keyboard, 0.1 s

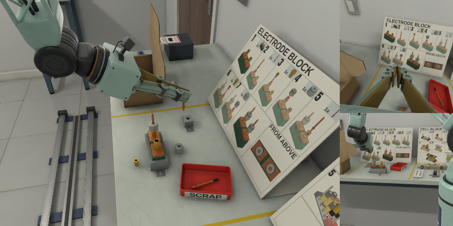R 28 436 633, 81 52 27, 31 1 -95, 4. Camera 574, -1 62 78, 100 1 0

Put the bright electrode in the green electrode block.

> a10 r7 s18 q1 x4
